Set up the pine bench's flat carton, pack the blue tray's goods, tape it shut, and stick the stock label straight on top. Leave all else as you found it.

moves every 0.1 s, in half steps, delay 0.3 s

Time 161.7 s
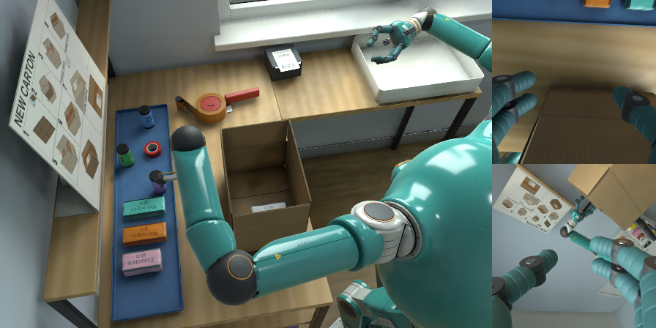C554 R593712510419504441546567441030t500476645i512523646m488524647e692717491 L460730387494600499485500599072t500545646i512457647m488456647e490675317

L426562464498500506500
L427562462
L432558466500500504500e491512516
L457536479
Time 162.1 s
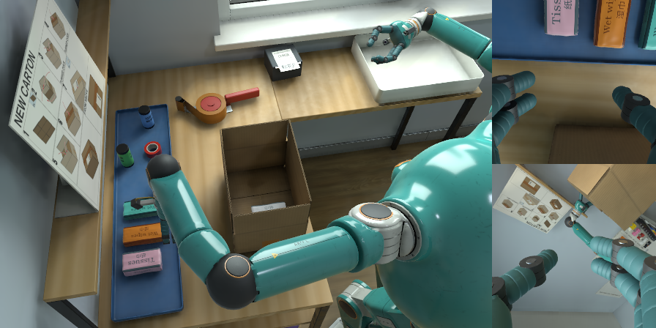C554 R593712510419504441546567441030t500476645i512523646m488524647e692717491 L441745378490600499485500599072t500545646i512457647m488456647e489678317

L487510494
hold
hold
L484534497499500502500
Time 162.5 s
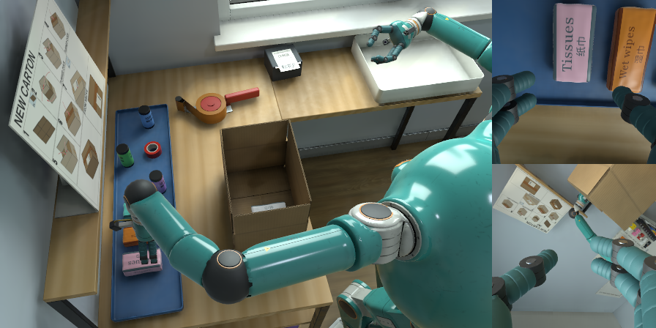C554 R593712510419504441546567441030t500476645i512523646m488524647e692717491 L430755372488599499485499599072t500545646i512457647m488456647e487680320

L468568493
L465580489
L471570492499500502500
L481560494
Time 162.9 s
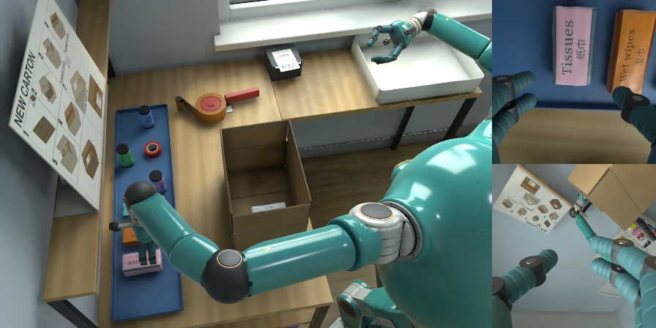C554 R593712510419504441546567441030t500476645i512523646m488524647e692717491 L428760371487599498485500599072t500545646i512457647m488456647e485683322

L490548498
L496528498
hold
L500500500
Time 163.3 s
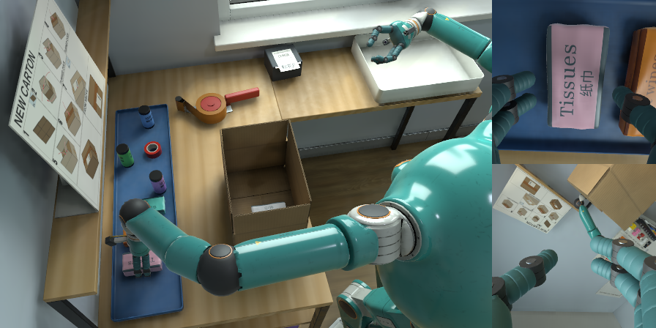C554 R593712510419504441546567441030t500476645i512523646m488524647e692717491 L422775370487599498485500599072t500545646i512457647m488456647e483690327

hold
Lt500497500i500504500m500504500
Lt500489500i500512500m500512500
hold
Lt500488500i500511500m500511500
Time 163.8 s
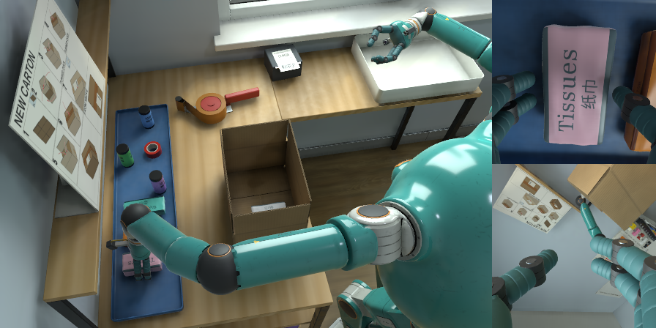C554 R593712510419504441546567441030t500476645i512523646m488524647e692717491 L422777370487599498485500599072t500545646i512457647m488456647e483690327

Lt500497499i500503499m500503499
Lt500493498i500506499m500506499
Lt500490497i500509498m500509498
hold
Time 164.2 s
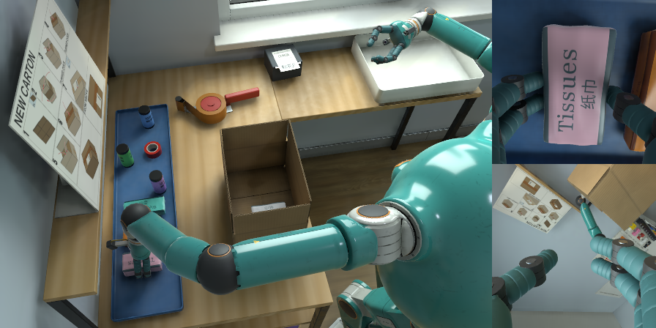C554 R593712510419504441546567441030t500476645i512523646m488524647e692717491 L422777370487599498485500599051t500535646i512467647m488467647e483690327

Lt500492499
Lt500493499i500506499m500506499
Lt500495500i500504500m500504500
Lt500497500i500503500m500503500
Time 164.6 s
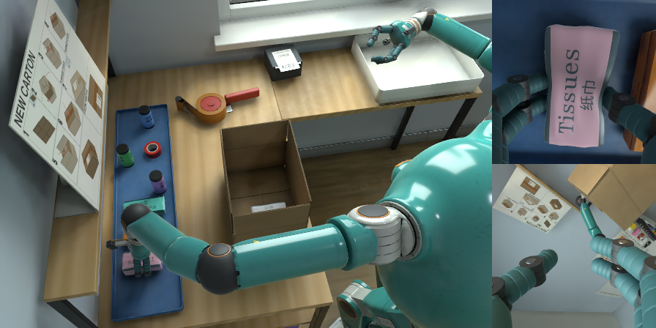C554 R593712510419504441546567441030t500476645i512523646m488524647e692717491 L422777370487599498485500599040t500529644i512472646m488472646e483690327

Lt500498500m500502500
Lt500498500i500502500
Lt500499500m500502500
Li500502500m500501500
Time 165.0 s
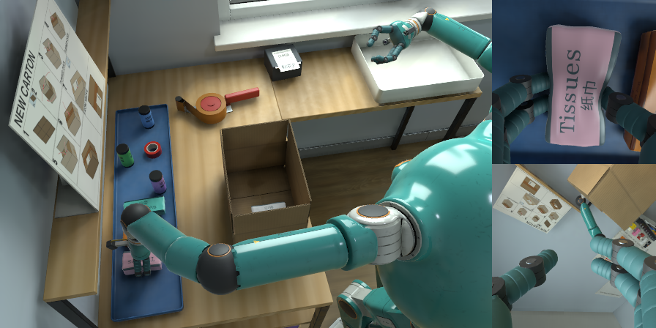C554 R593712510419504441546567441030t500476645i512523646m488524647e692717491 L422777370487599498485500599038t500528645i512474646m488473646e483690327

L502492501i500502500
L509456504
L520416509t500498500
L535402520501500498500
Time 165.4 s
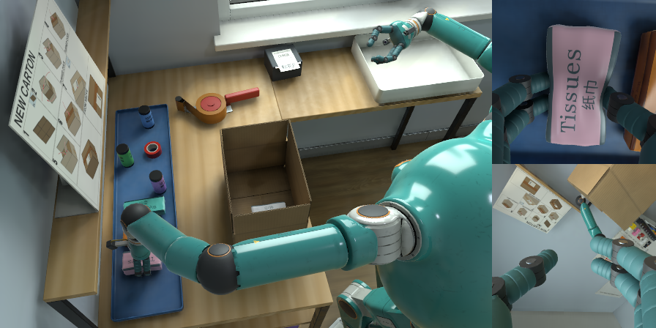C554 R593712510419504441546567441030t500476645i512523646m488524647e692717491 L422777370487599498485500599040t500530646i512473647m488473647e483690327

L548408530500500496500i500502500
L554414537501500494500
L555414539t500498499m500501500
L556414537501498494500
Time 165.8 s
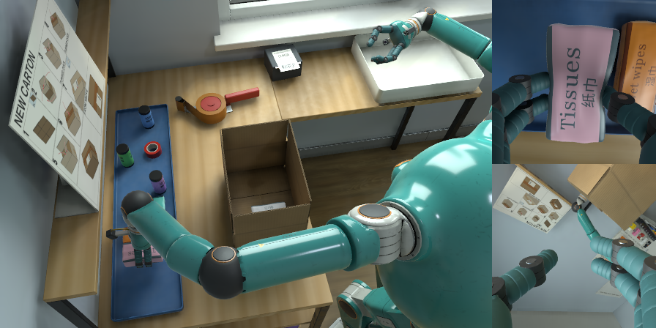C554 R593712510419504441546567441030t500476645i512523646m488524647e692717491 L426762372487599498485500599041t500530646i512473647m488473647e485684323

L554414537501498494500
L554414537501500494500
L556416537501500494500
L561420540
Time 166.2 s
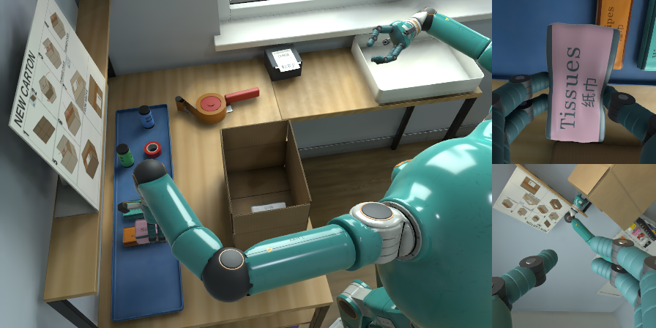C554 R593712510419504441546567441030t500476645i512523646m488524647e692717491 L440741381491600499484500599042t500531646i512472647m488472647e488678320

L566426538500500496500
L579444534501500494500e502482512
L592464534502500494500e501486507
L602480531502500496500e500494504
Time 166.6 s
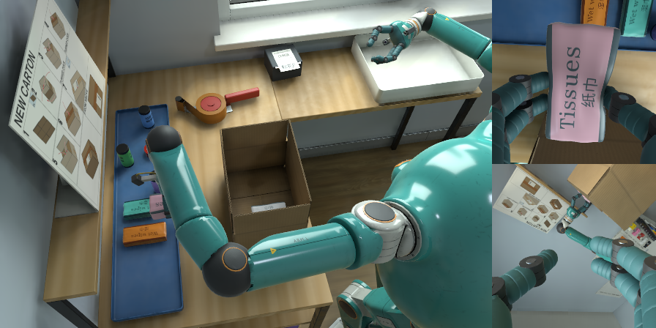C554 R593712510419504441546567441030t500476645i512523646m488524647e692717491 L451725388493600499485500599042t500531646i512473647m488472647e487676322

L604494528500500496500e499496508
L604498528501500494500
L606498527
L606496527502500494500
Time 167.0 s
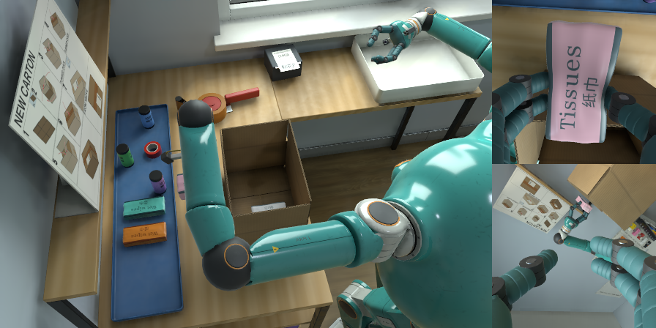C554 R593712510419504441546567441030t500476645i512523646m488524647e692717491 L473716396496600499485500599042t500531646i512473647m488472647e487673324

L605496528
L605496528501500494500
L600496526
L561498516
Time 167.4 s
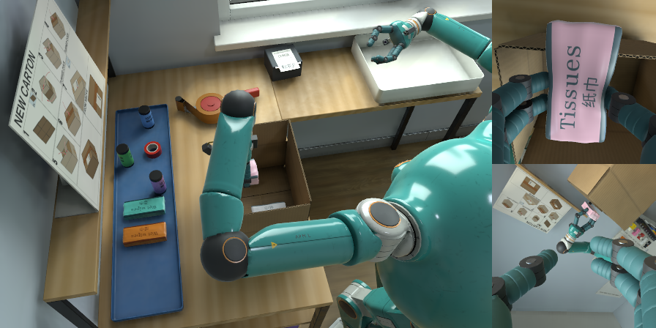C554 R593712510419504441546567441030t500476645i512523646m488524647e692717491 L496715401499600500485500599042t500531646i512473647m488472647e486672330

L520500504
hold
L498500499501500498500
hold
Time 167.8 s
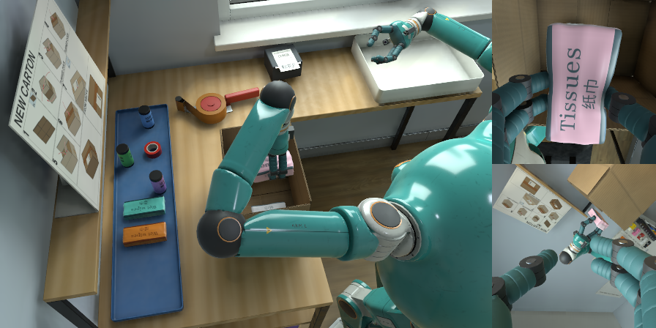C554 R593712510419504441546567441030t500476645i512523646m488524647e692717491 L513715405500600500485500599042t500531646i512473647m488472647e484672338

hold
hold
hold
hold
